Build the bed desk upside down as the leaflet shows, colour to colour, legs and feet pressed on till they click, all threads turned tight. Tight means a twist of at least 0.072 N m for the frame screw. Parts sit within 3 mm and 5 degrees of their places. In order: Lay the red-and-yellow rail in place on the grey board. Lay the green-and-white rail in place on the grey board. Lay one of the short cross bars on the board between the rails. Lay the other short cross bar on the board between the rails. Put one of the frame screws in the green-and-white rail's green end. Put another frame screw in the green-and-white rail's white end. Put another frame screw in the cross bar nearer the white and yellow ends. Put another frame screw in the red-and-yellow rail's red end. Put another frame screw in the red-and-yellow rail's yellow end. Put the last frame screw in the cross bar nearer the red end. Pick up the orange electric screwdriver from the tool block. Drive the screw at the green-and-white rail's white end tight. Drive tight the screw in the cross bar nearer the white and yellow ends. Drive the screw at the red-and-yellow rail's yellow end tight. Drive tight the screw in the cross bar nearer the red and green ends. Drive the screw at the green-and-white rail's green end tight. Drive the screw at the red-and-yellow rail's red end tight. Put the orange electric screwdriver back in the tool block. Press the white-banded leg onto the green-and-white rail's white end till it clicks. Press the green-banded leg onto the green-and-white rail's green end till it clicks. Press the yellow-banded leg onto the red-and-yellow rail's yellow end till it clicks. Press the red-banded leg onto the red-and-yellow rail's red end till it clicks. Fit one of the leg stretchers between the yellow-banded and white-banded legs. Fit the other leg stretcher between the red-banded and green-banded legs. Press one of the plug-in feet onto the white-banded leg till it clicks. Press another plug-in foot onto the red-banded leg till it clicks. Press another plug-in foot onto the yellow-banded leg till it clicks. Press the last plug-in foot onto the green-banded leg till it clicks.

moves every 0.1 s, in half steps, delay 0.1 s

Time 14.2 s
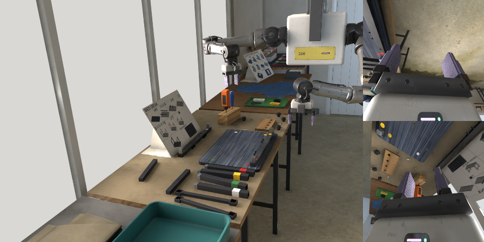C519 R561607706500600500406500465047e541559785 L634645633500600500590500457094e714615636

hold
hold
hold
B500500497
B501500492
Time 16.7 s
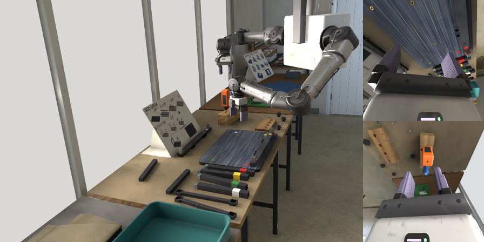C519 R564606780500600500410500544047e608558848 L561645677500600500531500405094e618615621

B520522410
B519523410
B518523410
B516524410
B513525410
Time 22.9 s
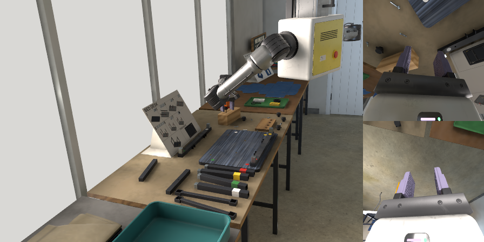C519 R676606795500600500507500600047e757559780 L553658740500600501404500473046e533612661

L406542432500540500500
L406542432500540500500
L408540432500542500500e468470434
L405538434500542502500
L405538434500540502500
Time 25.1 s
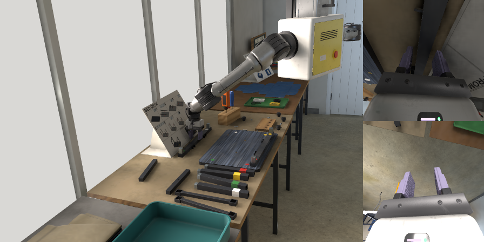C519 R677606795500600500507500600047e757559780 L507687707500600500410501544046e524606635

hold
hold
L500500500500500500460
L500500500500500500460
L500500500500500500460
hold
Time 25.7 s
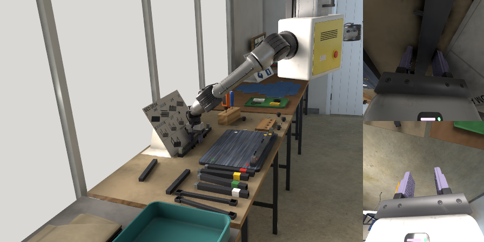C519 R676606795500600500507500600047e757559780 L507689707500600500410500544041e525607636

L500500500500500500460
hold
L500500500
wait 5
L502470498
L513444492
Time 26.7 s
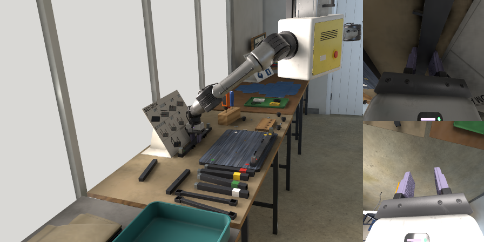C519 R677606795500600500507500600047e757559780 L507689706500600500410500544027e524606635

L540440469
L574456443e489470426
L600476426e496476421
L606486423e503482426
L598494430e508490436
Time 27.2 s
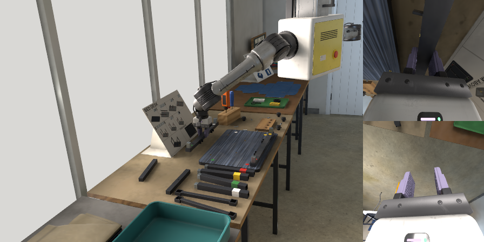C519 R677606794500600499507501600047e757559780 L523678695500600500410500543027e523600617

L582500440e510492451
L555512461
L531522478500498500500
L511524491
L502518496500500500500
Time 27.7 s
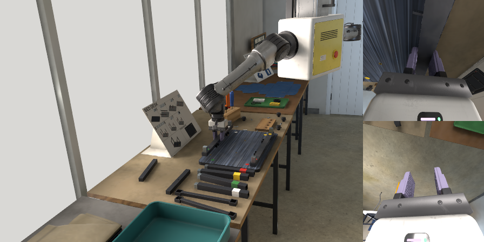C519 R677606795500600500507500600047e757559780 L539681683500600500410500543027e525600610

L500508500
hold
hold
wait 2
L500504502
L500510502
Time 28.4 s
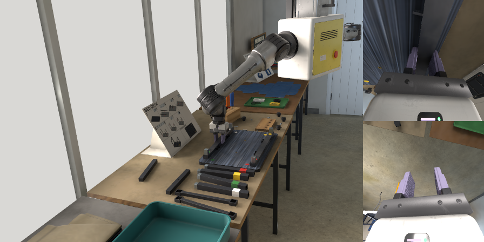C519 R677606795500600500507500600047e757559780 L539683683500600500410500543027e526601611

L500510500
L500506500
L498502500
hold
hold
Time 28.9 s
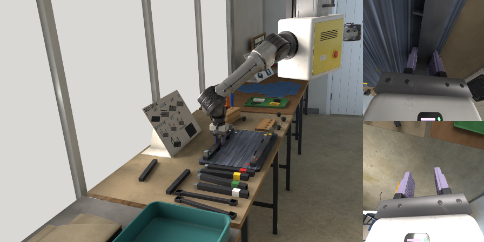C519 R677606795500600500507500600047e757559780 L539685683500600500410500543027e526602611

hold
hold
L500500500500500500519
hold
hold
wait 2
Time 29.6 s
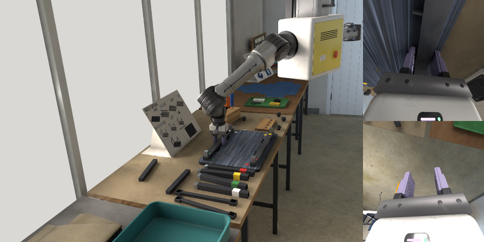C519 R676606795500600500507500600047e757559780 L539685683500600500410500543045e526602611

hold
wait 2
L498472498500500500494
L493444489
L471440458
L449454423498502498500
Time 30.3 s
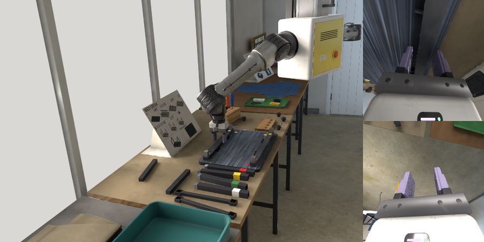C519 R677606795500600500507500600047e757559780 L538678682500600500410500543046e524596607

L436466397
L431472393500500498500
L429478390
L429482390
L431486389
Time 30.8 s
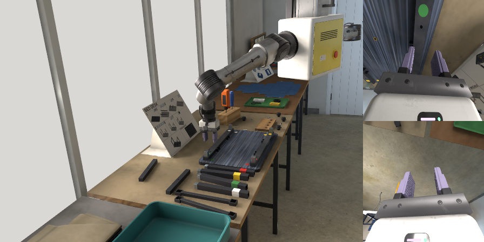C519 R676606795500600500507500600047e757558780 L522670655501600500410501543040e524574588

L431490389
L433496389
L433502389
L433508389
L434514387
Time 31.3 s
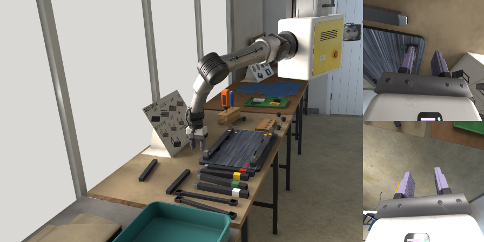C519 R676606795500600500507500600047e757558780 L504669627501600500410501543040e527559580

L436518387
L436518387
L436520387
L437522391
L444520402500500502500
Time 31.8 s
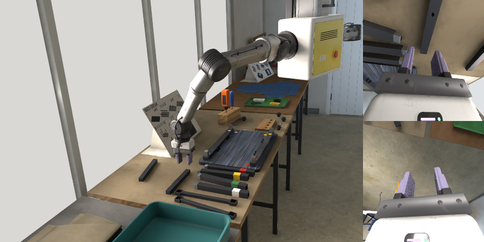C519 R676606795500600500507500600047e757558780 L487673597501600500410501543040e528560579

L452518415
L466514437
L477512457
L485508474
L492506485500500502500
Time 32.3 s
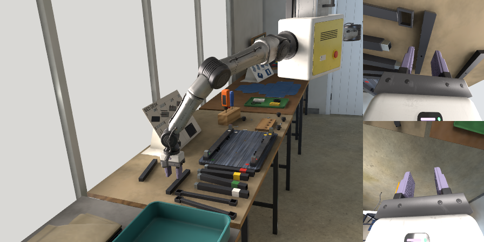C519 R676606795500600500507500600047e757559780 L477677580501600500410501543040e528567581

L497502492
hold
hold
hold
hold
L500524500
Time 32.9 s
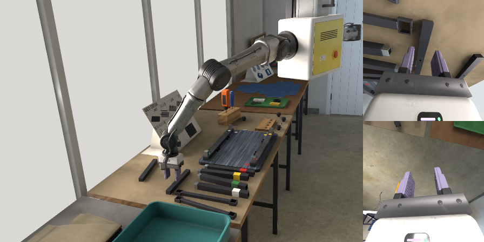C519 R676606795500600500507500600047e757559780 L477678578500600500410500543040e528567581

L502548498
L506560501
L504550500e499548520
L500530500
hold
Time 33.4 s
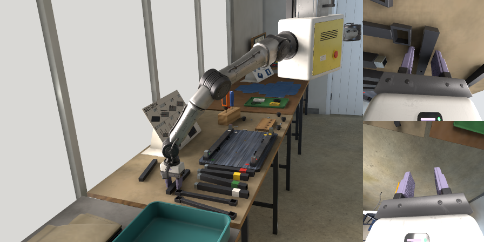C519 R677606795500600500507500600047e757559780 L477689578500600500410500543040e528579585

L498500498
L500500498500500500460
hold
hold
hold
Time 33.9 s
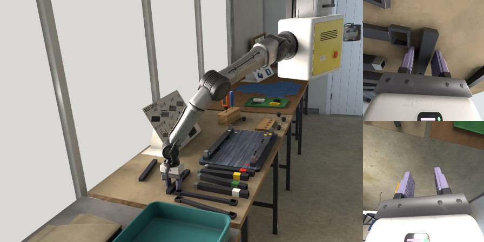C519 R676606795500600500507500600047e757559780 L477689578500600500410500543031e528579585

hold
hold
hold
hold
L501470504500502500500
L506440513500506500500
